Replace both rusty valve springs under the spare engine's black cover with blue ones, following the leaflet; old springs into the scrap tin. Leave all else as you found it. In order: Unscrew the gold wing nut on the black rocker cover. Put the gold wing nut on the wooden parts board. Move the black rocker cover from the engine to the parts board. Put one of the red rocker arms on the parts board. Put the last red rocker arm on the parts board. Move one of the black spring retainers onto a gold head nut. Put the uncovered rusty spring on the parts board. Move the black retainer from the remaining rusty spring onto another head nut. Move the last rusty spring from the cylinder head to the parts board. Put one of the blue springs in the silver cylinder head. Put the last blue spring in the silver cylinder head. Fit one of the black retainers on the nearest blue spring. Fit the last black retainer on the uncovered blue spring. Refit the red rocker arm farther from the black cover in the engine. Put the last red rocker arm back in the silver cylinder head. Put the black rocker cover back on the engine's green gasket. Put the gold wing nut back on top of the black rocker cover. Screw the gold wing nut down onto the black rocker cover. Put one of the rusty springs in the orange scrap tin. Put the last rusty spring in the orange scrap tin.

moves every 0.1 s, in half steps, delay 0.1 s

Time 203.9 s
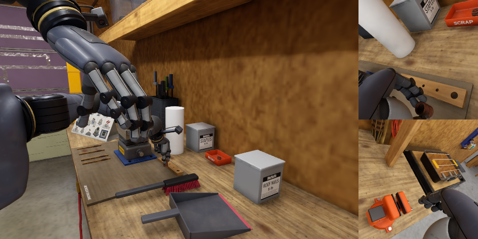C513 R473519323500600500592500461096t515488623i521606624m504606625r487607622l472604602e418481258 L484599472507600499484500401015t515468624i524438625m506437625r491460559l479460554e402534476

L585480561500496485500
L587486561499496487500r499499499l500499499e551504497
L586490563499496487500e551508495
L586494563500496485500
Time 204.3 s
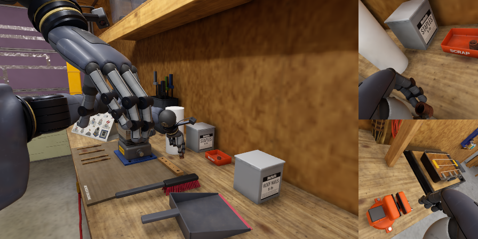C513 R473519323500600500592500461096t515488623i521606624m504606625r487607622l472604602e418481258 L502595485516599498487500401015t515468624i524438625m506437625r490459557l479459552e411535476

L586496563500496485500r500499499l500499499
L586500563500498485500
L588504564500498485500
L586508563499496487500
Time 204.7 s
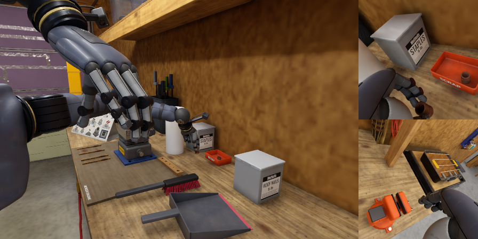C513 R473519323500600500592500461096t515488623i521606624m504606625r487607622l472604602e418481258 L521595498526597497489500401015t515468624i524438625m506437625r490458556l478458551e424534474

L585510561500494485500
L578516557500496485500
L569520550500496485500
L550520539502496486500
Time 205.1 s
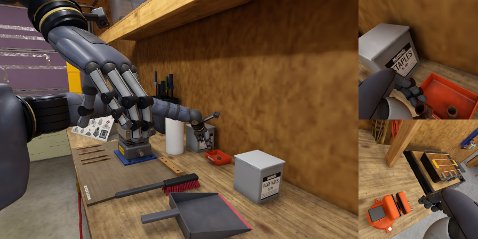C513 R473519323500600500592500461096t515488623i521606624m504606625r487607622l472604602e418481258 L539597511535594496492499400015t515468624i524438625m506437625r490458556l478458551e443531467

L529520523502496486500
L511514511
hold
hold
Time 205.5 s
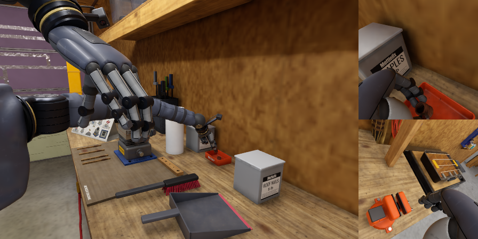C513 R473519323500600500592500461096t515488623i521606624m504606625r487607622l472604602e418481258 L545601515542591497494500400015t515468624i524438625m506437625r490458556l478458551e453533460

hold
L501512498
L500524500
L502534501
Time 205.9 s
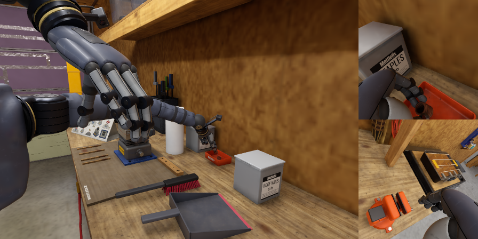C513 R473519323500600500592500461096t515488623i521606624m504606625r487607622l472604602e418481258 L545602515542591497494500400015t515468624i524438625m506437625r490458556l478458551e453534460

L500538500
L501534498
L500524500
L500512500
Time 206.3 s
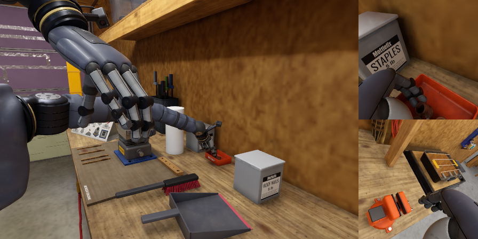C513 R473519323500600500592500461096t515488623i521606624m504606625r487607622l472604602e418481258 L546610515542591498494500400015t515468624i524438625m506437625r490458556l478458551e456537457

hold
hold
hold
Lt501493498i499505498m500504499
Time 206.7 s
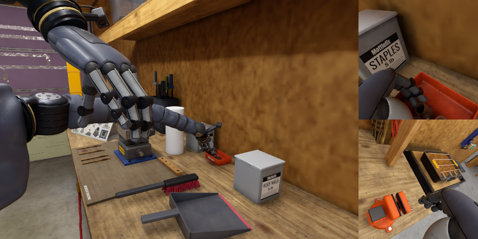C513 R473519323500600500592500461096t515488623i521606624m504606625r487607622l472604602e418481258 L546611515542591498494500400015t515468624i524438625m506437625r490458556l478458551e457539456

L500498500t500498500i500502500m500501500
L500496500t500501500i500499500m500499500
L498494499t500502500i500498500m500498500
L498484499t500503500i500496500m500496500
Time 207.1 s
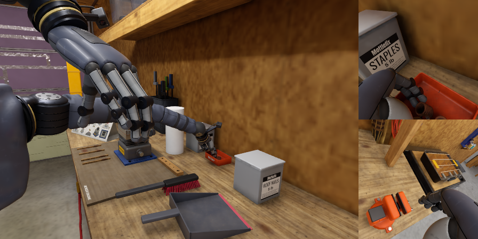C513 R473519323500600500592500461096t515488623i521606624m504606625r487607622l472604602e418481258 L546610515542591497494500400019t515470624i524437626m506436625r490458556l478458551e457538457

L498472499t500503500i500496500m500496500
L495460495i500496500m500498500r500501502l500501501
L488450490499500504500t500502500m500499500r500501504l501502503
L473440478500502506500l501502506
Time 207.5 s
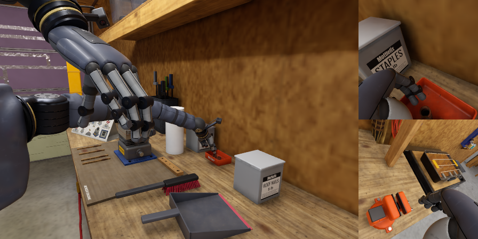C513 R473519323500600500592500461096t515488623i521606624m504606625r487607622l472604602e418481258 L545604514542591498494500400025t515473624i524433625m506433625r490458557l478459552e454535459

L458432465500504506500i499499500m500499500r500501506l500500504
L443430457500502506500t500501500l500501502
L437432451500502506500r500501505l500500502
L434436446500504508500r500500502e419520530
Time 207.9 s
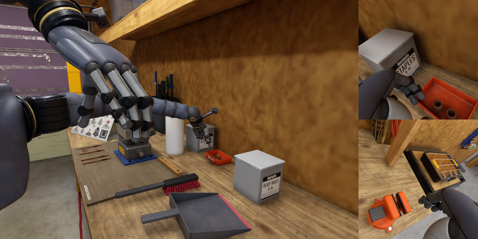C513 R473519323500600500592500461096t515488623i521606624m504606625r487607622l472604602e419481259 L535590507537593498493500400027t515474624i523431625m506432625r490460564l478460556e439531469

L434440446500504508500r500500502l500500502e428526522
L432444446500502508500
L432446446500502508500
L433452448500504508500l501500501
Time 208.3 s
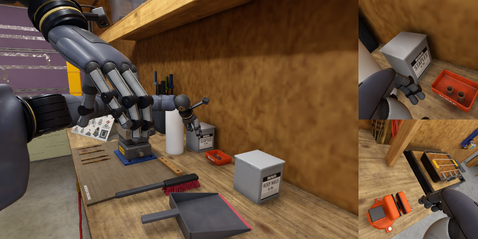C513 R473519323500600500592500461096t515488623i521606624m504606625r487607622l472604602e418481259 L520577496533595498491501400028t515474624i523431625m506432625r490460566l478460559e423536474

L442458453499504510500
L458470464499502510500
L473482476498502508500
L487492488l500501500
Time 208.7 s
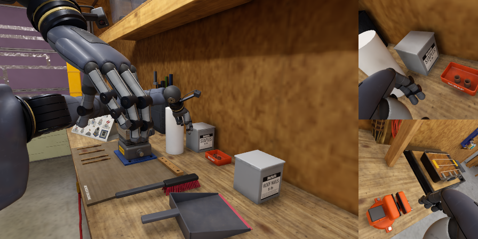C513 R473519323500600500592500461096t515488623i521606624m504606625r487607622l472604602e418481259 L509568487527596498490501401028t515474624i523431625m506432625r490460566l479460559e415537475

hold
hold
hold
hold
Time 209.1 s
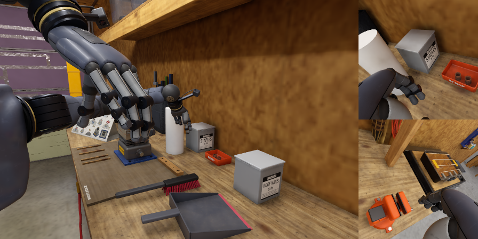C513 R473519323500600500592500461096t515488623i521606624m504606625r487607622l472604602e418481259 L508568486526596497489500401028t515474624i523431625m506432625r490460566l479461559e414537476

hold
hold
L498500499
hold
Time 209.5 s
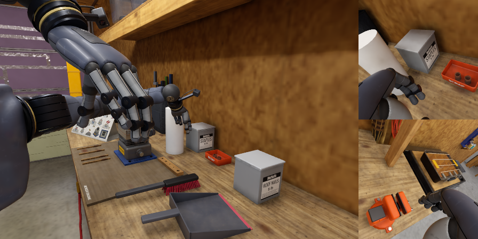C513 R473519323500600500592500461096t515488623i521606624m504606625r487607622l472604602e418481259 L508568486526596497489500401028t515474624i523431625m506432625r490460566l479461559e414537476

done
